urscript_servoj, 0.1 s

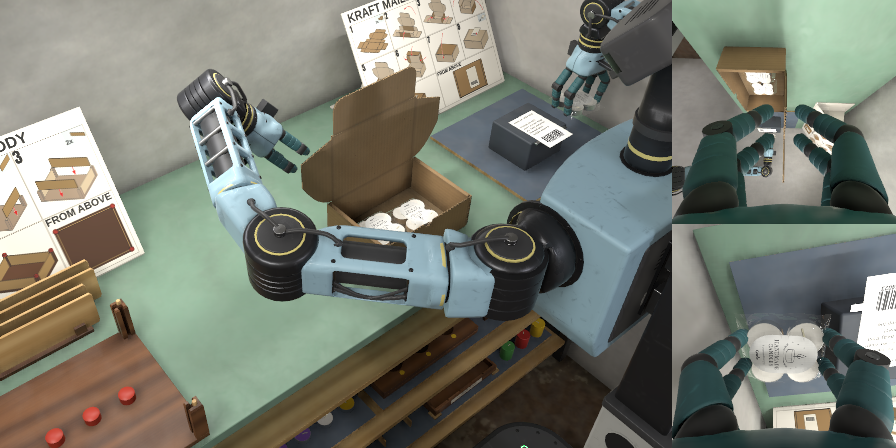R joints 69 78 -70 86 -94 89 104, 460 -491 906, 0 0 -100, 12 99 0, 71, tips 19 -42 131, 19 45 131, -19 45 131, -19 -46 131. L joints 91 53 -81 73 -55 85 23, 552 221 1041, 0 -64 -77, 100 2 -2, 21, tips 19 19 131, 19 -18 131, -19 -19 131, -19 19 131. Torso joints 666. Base. Camera -277 773 1808, 57 -45 -69, -62 -79 0
servoj([1.2035, 1.3611, -1.2195, 1.4925, -1.6472, 1.5493, 1.8118]) # right
rq_move(93) # right
set_thumb([0.019, -0.042, 0.131]) # right
set_index([0.019, 0.045, 0.131]) # right
set_middle([-0.019, 0.045, 0.131]) # right
set_ring([-0.019, -0.046, 0.131]) # right
servoj([1.5832, 0.9220, -1.4068, 1.2661, -0.9607, 1.4885, 0.3928]) # left
rq_move(207) # left
set_thumb([0.019, 0.019, 0.131]) # left
set_index([0.019, -0.018, 0.131]) # left
set_middle([-0.019, -0.019, 0.131]) # left
set_ring([-0.019, 0.019, 0.131]) # left
set_torso([0.666])
set_base([0.000, 0.000, 0.0000])

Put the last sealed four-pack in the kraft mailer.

servoj([1.3041, 1.3409, -1.2661, 1.5997, -1.6251, 1.6167, 1.7495]) # right
rq_move(126) # right
set_thumb([0.019, -0.030, 0.130]) # right
set_index([0.019, 0.025, 0.130]) # right
set_middle([-0.019, 0.024, 0.130]) # right
set_ring([-0.019, -0.024, 0.130]) # right
servoj([1.5830, 0.9213, -1.4069, 1.2646, -0.9606, 1.4889, 0.3922]) # left
rq_move(206) # left
set_index([0.019, -0.019, 0.131]) # left
set_base([0.000, 0.000, 0.0001])
